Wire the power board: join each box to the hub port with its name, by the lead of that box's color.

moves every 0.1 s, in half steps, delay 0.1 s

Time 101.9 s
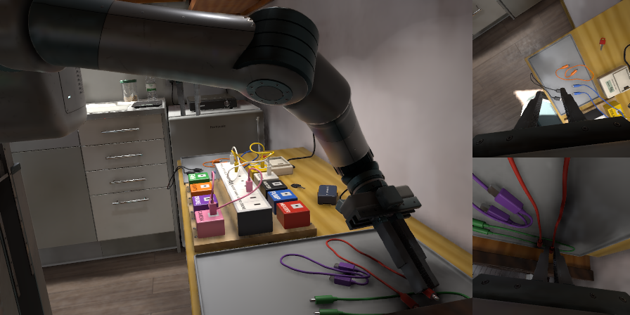C515 R569589376523562425595502531011e511498372 L456547586499600500598501481045e377480617

R443420576519486544500
R428436601523484549500e507446512
R418450617525482553500
R414456621526480552500
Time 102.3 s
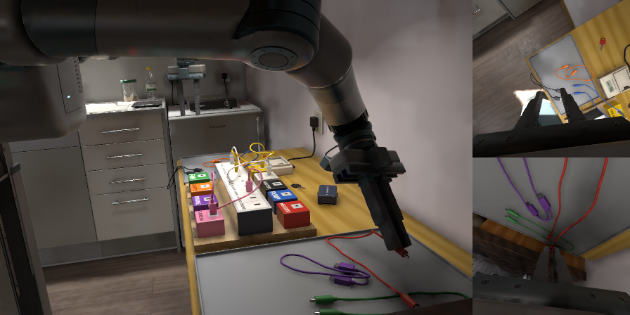C515 R561576388513574434590520539011e512487369 L456547586499600500598501481045e377480617

R412460625529478553500
R412458625531478551500
R410458626533476550500e505488532 Le505502501
R410458626534476549500e506490534
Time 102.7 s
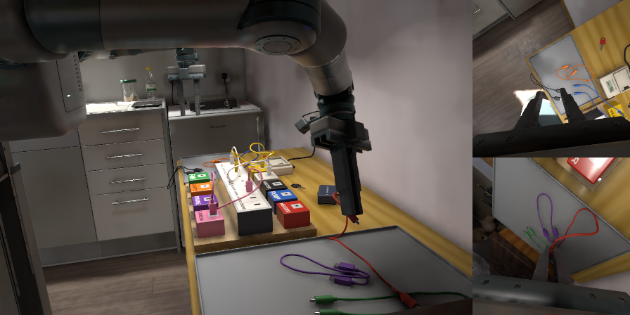C515 R547570408498584446576536554011e513483372 L456547586499600500598501481045e377480617

R410458626536476548500
R410456626537476546500
R410456626538474545500
R410456626540474544500e504512537
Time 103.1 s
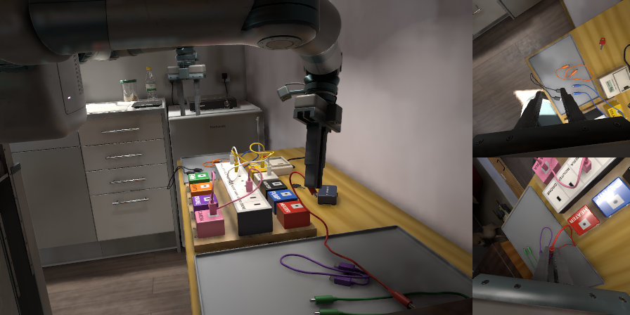C515 R531562431479591464554542573011e514482378 L456547586500600500598500481045e377480617

R411458628542474543500e503516540
R411456628544474542500e502522543
R411456628546474538500e502526543
R412458625548474537500e502530546
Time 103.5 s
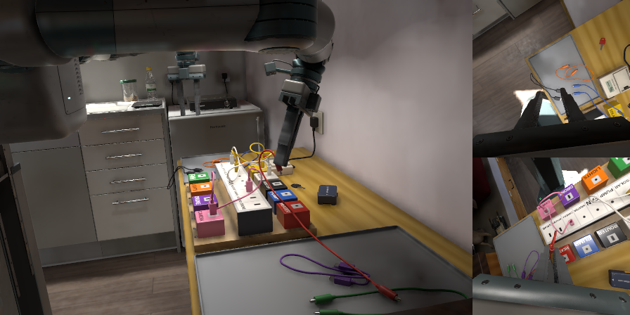C515 R519556449464591478536535587011e514484383 L456547586500600500598500481045e377481617

R412474622549474536500
R419496614549476536500
R440542583546478531500
R462586549540482525500
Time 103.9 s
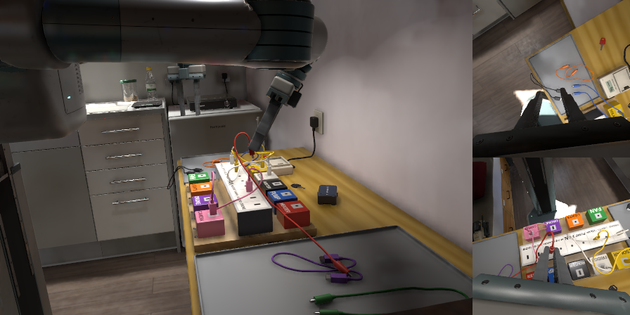C515 R505553469449586495517515597011e514490390 L456547586500600500598501481045e377480617

R482604520529488518500e484590500
R491596505518494510500
R497562499
R497532499
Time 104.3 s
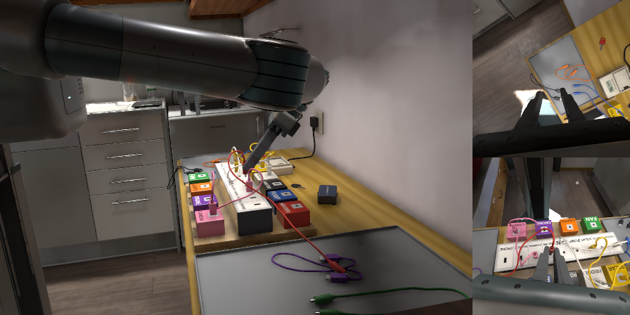C515 R502568473440580505509501600011e512504391 L456547586499600500598501481045e377480617

R499510498502500499500
hold
R498500497
hold
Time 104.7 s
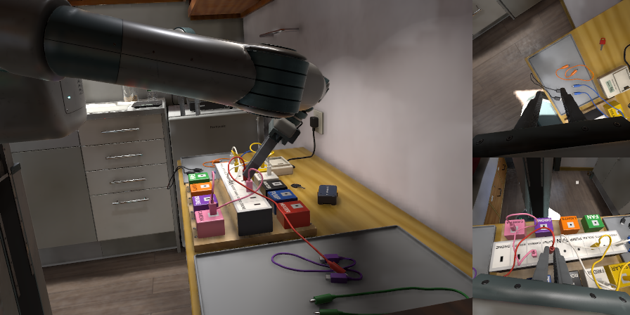C515 R502571473440580505509500600011e511507391 L456547586500600500598500481045e377480617

R499502498
R499508498
R499514498
R498516497
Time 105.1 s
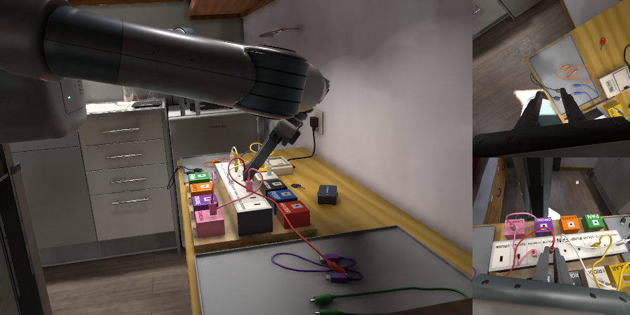C515 R502572473440580505509500600011e511507391 L456547586499600500598501481045e377480617

R498516497
R499516498
R499514498
R499512498
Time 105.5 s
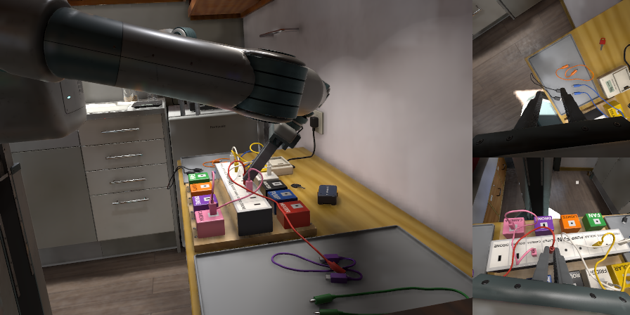C515 R502574473440579506509500600011e511509391 L456547586500600500598500481045e377480617

R499510498501500497500
hold
hold
hold
R499514498
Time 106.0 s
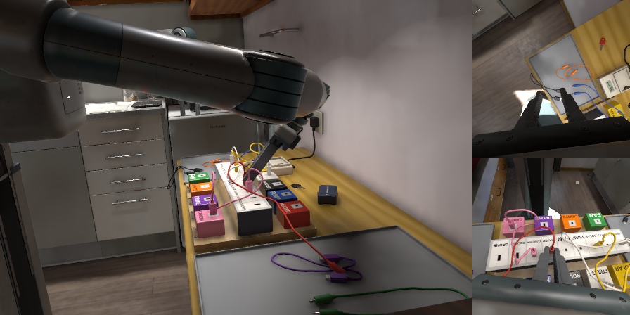C515 R502574473440579505509500600011e510509392 L456547586500600500598501481045e377480617

R499518498
R499518498
hold
R499514498
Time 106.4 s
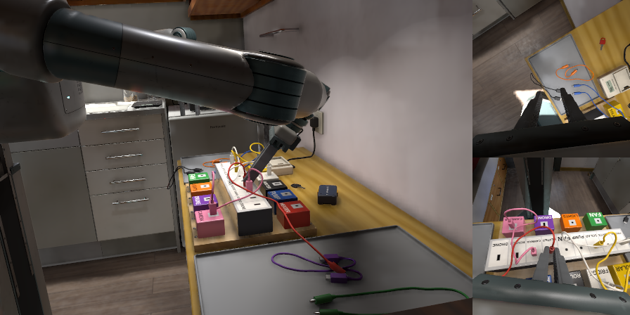C515 R502575473439579505509500600011e510510392 L456547586500600500598500481045e377480617

hold
hold
R499506498
R499498498
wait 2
R499496498
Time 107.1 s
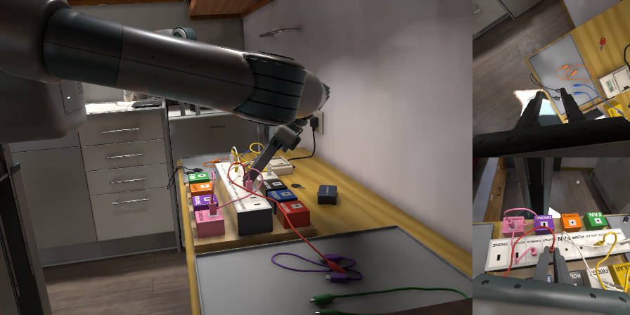C515 R502575473440580505509500600011e510510392 L456547586499600500598501481045e377480617

hold
hold
R499496498500500500514
hold
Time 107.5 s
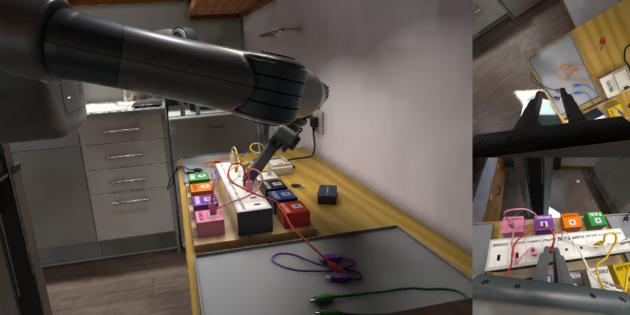C515 R502575473440580505509500600011e510510391 L456547586500600500598501481045e377480617

hold
hold
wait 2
R514476496
R529450494499500498500
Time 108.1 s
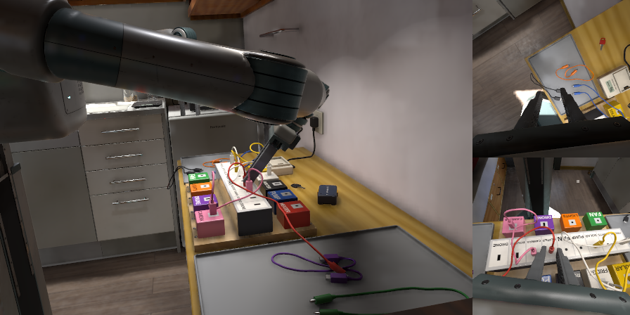C515 R502574473440580505509500600025e510509391 L456547586499600500598501481045e377480617

R536414495495502496500e514440512
R534392491488506491500e517422513
R529384478475512482500e517400506
R527394456465518472500
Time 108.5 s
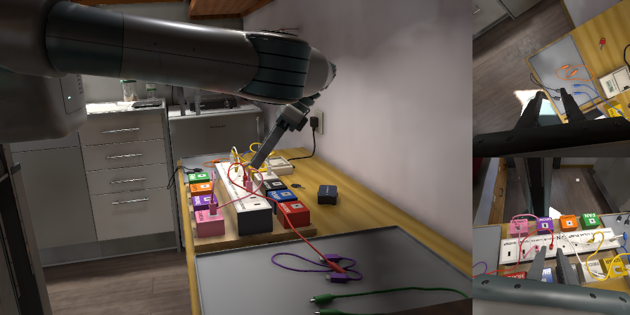C515 R508562473443582503511504599025e512502392 L456547586499600500598501481045e377480617

R534434421457524463500
R544478390454528458500
R552510369452530454500e499444440
R557526358453532453500e498452438
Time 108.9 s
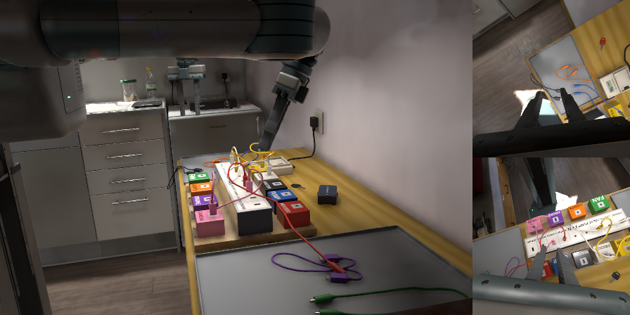C515 R514552460460591490526522594025e514487388 L456547586500600500598500481045e377480617

R559530357454532451500e495460440
R556532357458532448500e493468441
R557532358460532445500e491476442
R557532358462532444500e489476443
